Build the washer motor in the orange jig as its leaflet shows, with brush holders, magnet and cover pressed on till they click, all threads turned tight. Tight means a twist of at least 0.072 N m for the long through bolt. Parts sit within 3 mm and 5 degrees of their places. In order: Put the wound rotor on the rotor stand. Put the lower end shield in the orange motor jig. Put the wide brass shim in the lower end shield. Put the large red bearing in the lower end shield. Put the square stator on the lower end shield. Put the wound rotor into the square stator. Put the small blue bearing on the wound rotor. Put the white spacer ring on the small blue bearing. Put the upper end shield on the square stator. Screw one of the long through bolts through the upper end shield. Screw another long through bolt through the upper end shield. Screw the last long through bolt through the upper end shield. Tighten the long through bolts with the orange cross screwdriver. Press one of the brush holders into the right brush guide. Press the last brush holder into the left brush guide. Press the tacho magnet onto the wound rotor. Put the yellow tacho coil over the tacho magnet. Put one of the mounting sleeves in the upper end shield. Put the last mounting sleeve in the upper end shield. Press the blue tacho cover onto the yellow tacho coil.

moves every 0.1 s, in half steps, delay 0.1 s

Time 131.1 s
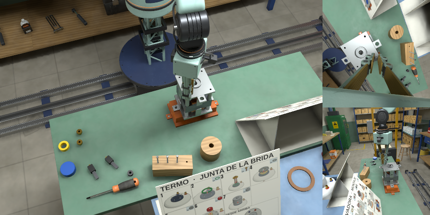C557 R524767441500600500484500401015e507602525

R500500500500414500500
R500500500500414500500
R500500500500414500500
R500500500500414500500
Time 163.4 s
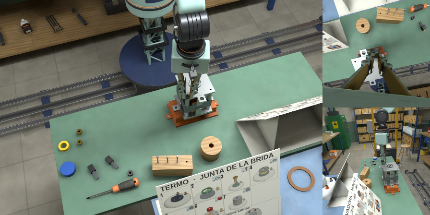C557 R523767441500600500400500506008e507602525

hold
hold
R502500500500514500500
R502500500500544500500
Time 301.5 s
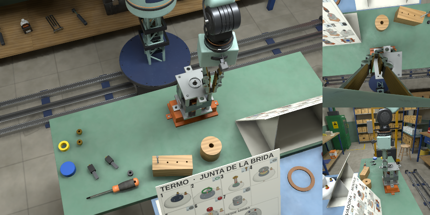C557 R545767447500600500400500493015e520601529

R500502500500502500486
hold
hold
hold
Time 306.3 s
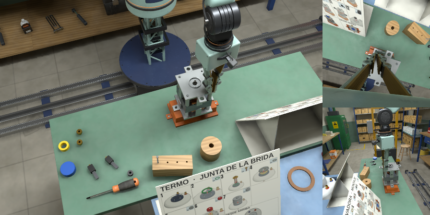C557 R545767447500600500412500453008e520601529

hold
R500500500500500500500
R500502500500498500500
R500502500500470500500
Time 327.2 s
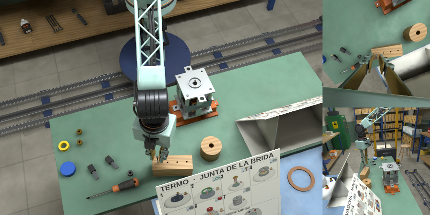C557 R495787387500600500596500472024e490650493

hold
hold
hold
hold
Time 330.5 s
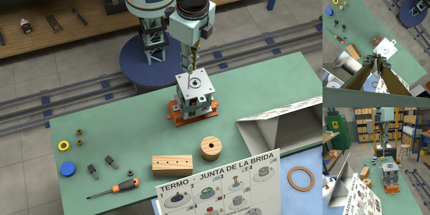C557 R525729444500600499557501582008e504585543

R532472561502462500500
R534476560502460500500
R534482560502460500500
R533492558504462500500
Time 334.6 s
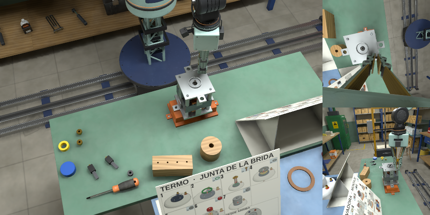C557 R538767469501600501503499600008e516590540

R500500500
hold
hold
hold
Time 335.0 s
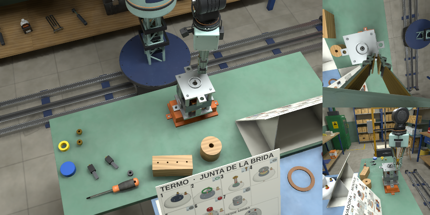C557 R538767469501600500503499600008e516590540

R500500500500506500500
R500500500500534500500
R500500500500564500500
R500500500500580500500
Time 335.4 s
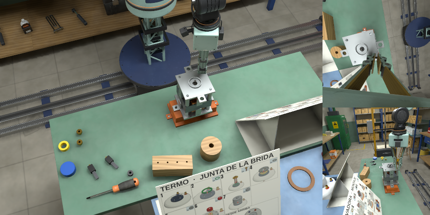C557 R538767469501600500512499599008e516590540

R500500500500584500500
R500500500500584500500
R500500500500584498500
R500500500500584500500
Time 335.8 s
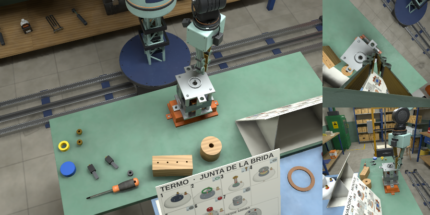C557 R538767469501600500566500576008e516590540

R500500500500584500500
R500500500500584498500
R500500498500584498500
R500500498500586500500
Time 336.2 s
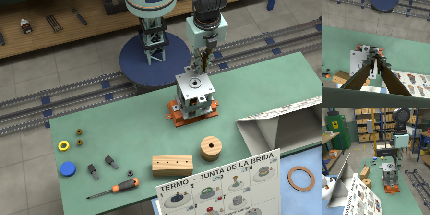C557 R538767469501600499597500525008e516590540

R500500498502586500500
R500500500500584498500
R500500500500582498500
R500500500498584500500
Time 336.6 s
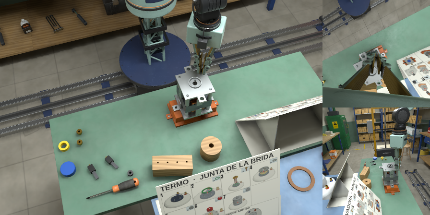C557 R538767469500600500593499464008e516590540

R500500498500584500500
R500500498500584500500
R500500498500584500500
R500500500500586500500
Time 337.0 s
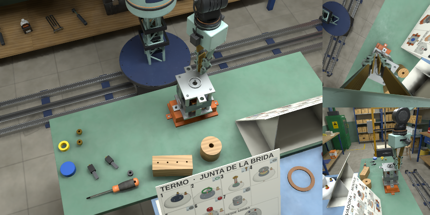C557 R538767469499600499557500418008e517590540

R500500500500586498500
R498500500498586500500
R498500500500584500500
R500500500500584500500
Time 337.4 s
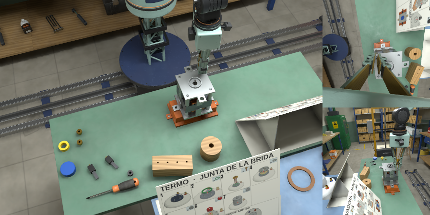C557 R538767469499600500499500400008e517590540

R500500500500584500500
R500500500500584502500
R498500500500586500500
R498500500500588500500
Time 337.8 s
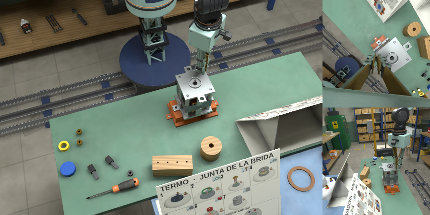C557 R538767469499600501437500423008e517591540

R500500500500568500500
hold
R500500500500508500500
hold
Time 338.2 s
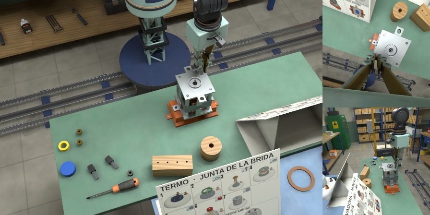C557 R538767469500600501412500452008e517591540

R498500500500500500510
R500500500500500502507
hold
R500502500
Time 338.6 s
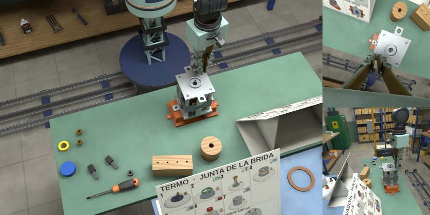C557 R538767469499600501412500453016e517591540

R498502500500500500500
R500502500
R500502500500500498500
R502502500500478498500
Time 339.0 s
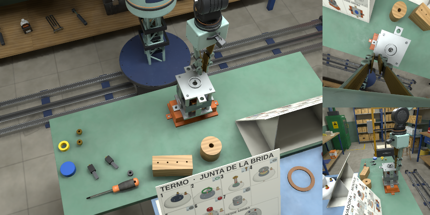C557 R538767469499600501412500453015e517591540

R502502500500446498500
R502502500500422500500
R500502500500414502500
R500502500500412500500
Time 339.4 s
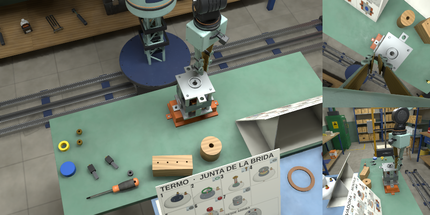C557 R538767470500600500431500427015e516590540

R502502500500414500500
R500502500500414500500
R502502500500414500500
R500502500500414500500
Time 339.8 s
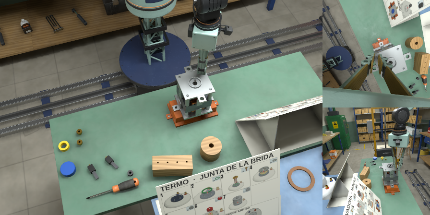C557 R539767470500600500495500400015e517590540

R498502498500414500500
R500502498500414500500
R500502500500414500500
R500502500500414500500
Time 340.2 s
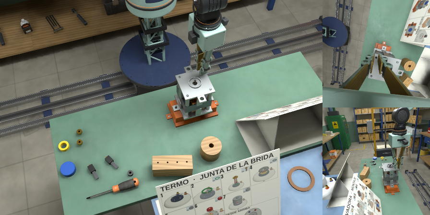C557 R538767469500600500547500412015e516590540

R500502500500414500500
R500502498500414500500
R500502498500414500500
R500502498500414500500
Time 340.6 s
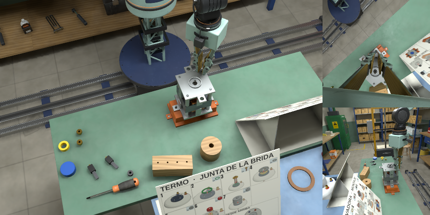C557 R539767470500600500590500456015e516590540

R500502498500414500500
R500502500500414500500
R500502500500414500500
R500502500500414500500
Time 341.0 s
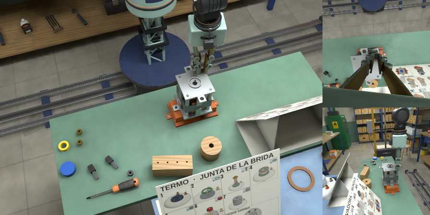C557 R538767469500600500599500516015e516590540

R500502502500414500500
R500502500500414500500
R500502500500414500500
R500502500500414500500
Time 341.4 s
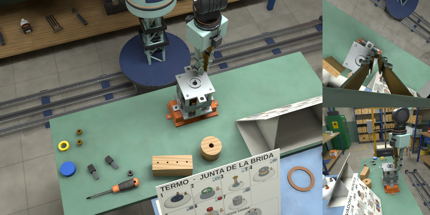C557 R538767469500600500571500570015e516590540

R500502500500414500500
R500502500500414500500
R500502500500414500500
R500502500500414500500
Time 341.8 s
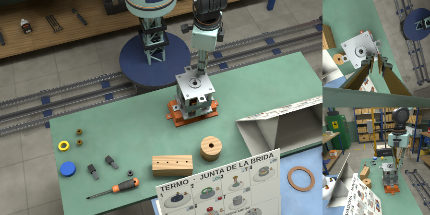C557 R538767469500600500517500599015e516590540

R500502500500414500500
R502502500500412500500
R500502500500414500500
R502502502500414500500
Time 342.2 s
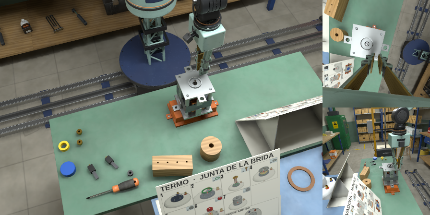C557 R538767469500600500456500590015e516590540

R500502500500414500500
R500502500500414500500
R500502500500414500500
R500502502500414500500
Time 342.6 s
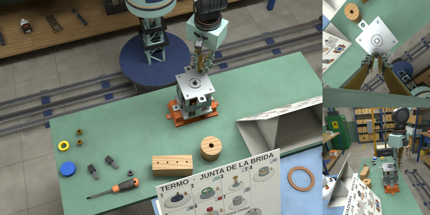C557 R538767469500600500412500548015e517590540

R500502500500422500500
R500502500500452500500
R500502500500482500500
hold
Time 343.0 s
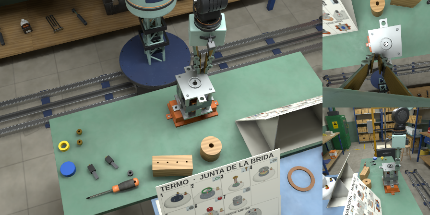C557 R538767469500600500400500497015e516590540

hold
R500502500500502500493
R500502500500502500493
R500502500500502500493
R500500500500500500490
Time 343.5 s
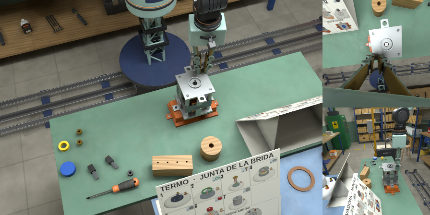C557 R538767469500600500400500497010e517590540

hold
hold
R500500500500510500500
R500500500500538500500
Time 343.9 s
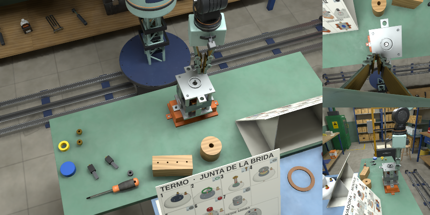C557 R538767469500600500400500496008e517590540

R500500500500568500500
R500500500500584500500
R500500500500586500500
R500500500500586500500
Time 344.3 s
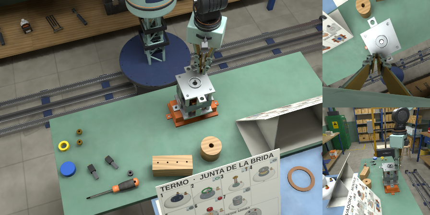C557 R538767469500600500407500537008e517590540

R500500500500586500500
R500500500500586500500
R500500500500586500500
R500500500500586500500
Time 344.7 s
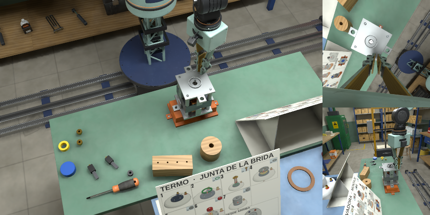C557 R538767469500600500446500584008e517590540

R500500500500586500500
R500500500500586500500
R500500500500586500500
R500500500500586500500
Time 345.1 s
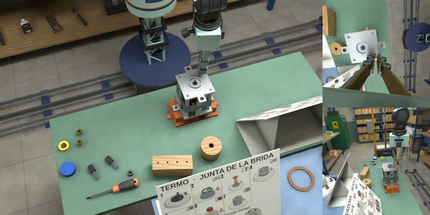C557 R538767469500600500505500600008e516590540

R500500500500586500500
R500500500500586500500
R500500500500586500500
R500500500500586500500
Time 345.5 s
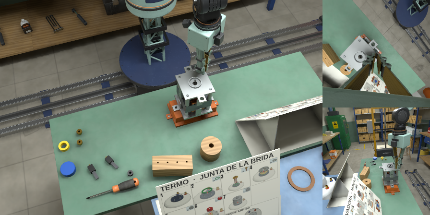C557 R538767469500600500568500573008e516590540

R500500500500586500500
R500500500500586500500
R500500500500586500500
R500500500500586500500
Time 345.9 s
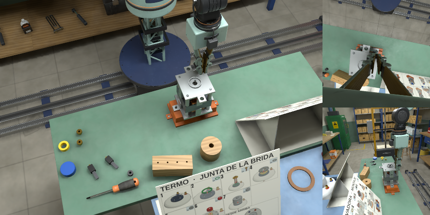C557 R538767469500600500596500528008e516590540

R500500500500586500500
R500500500500586500500
R500500500500586500500
R500500500500586500500
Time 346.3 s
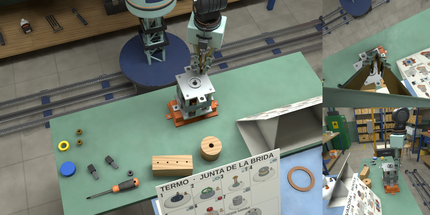C557 R538767469500600500594500467008e516590540

R502500500500586500500
R500500500500588500500
R500500500500586500500
R500500500500586500500
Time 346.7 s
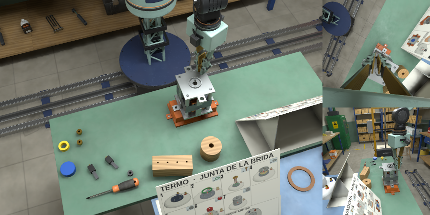C557 R538767469500600500558500418008e516590540

R502500500500586500500
R500500500500588500500
R500500500500586500500
R500500500500586500500
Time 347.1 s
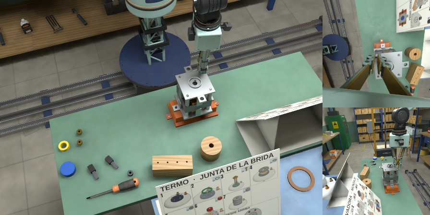C557 R538767469500600500499500400008e517590540

R500500500500586500500
R500500500500588500500
R500500500500586500500
R500500500500586500500
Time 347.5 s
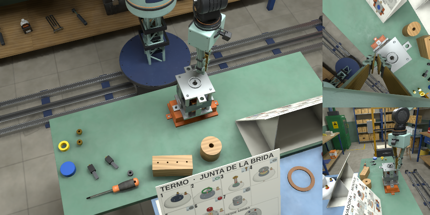C557 R538767469500600500441500419008e516590540

R502500500500564500500
R500500500500532500500
hold
hold
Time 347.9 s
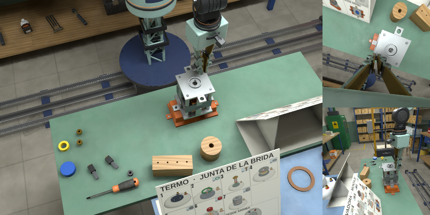C557 R538767469500600500412500452008e516590540

R500500500500500500510
R500500500500500500507
hold
hold
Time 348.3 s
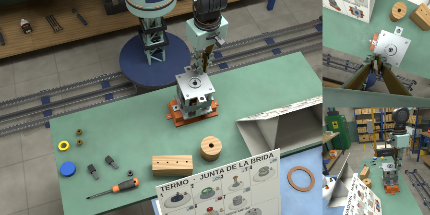C557 R538767469500600500412500453015e516590540

hold
hold
hold
R502502500500478500500
R502502500500444500500
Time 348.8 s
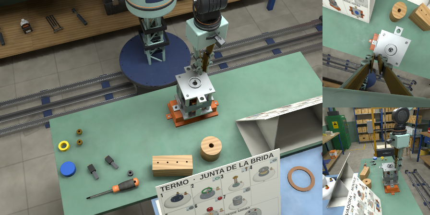C557 R538767469500600500414500449015e516590540

R500502500500422500500
R500502500500414500500
R498502500500412500500
R500502500500414500500
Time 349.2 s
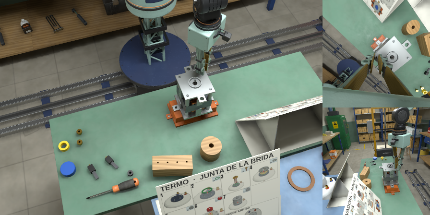C557 R539767469500600500450500413015e517590540

R500502500500414500500
R500502500500414500500
R500502500500414500500
R500502500500414500500
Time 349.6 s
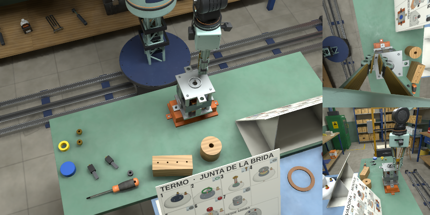C557 R539767470500600500518500402015e517590540

R500502500500414500500
R500502500500414500500
R500502498500414500500
R500502498500414500500
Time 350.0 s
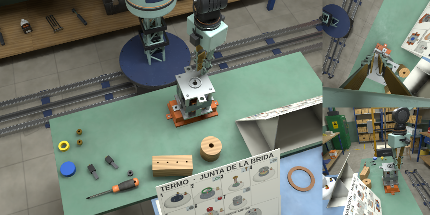C557 R539767470500600500566500425015e516590540

R500502498500414500500
R500502500500414500500
R500502500500414500500
R500502502500414500500
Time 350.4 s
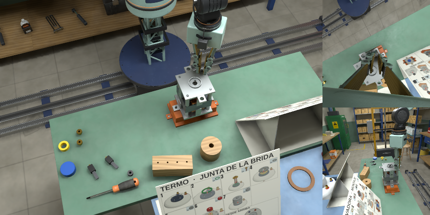C557 R538767469500600500597500478015e516590540

R500502500500414500500
R500502498500414500500
R500502500500414500500
R500502500500414500500
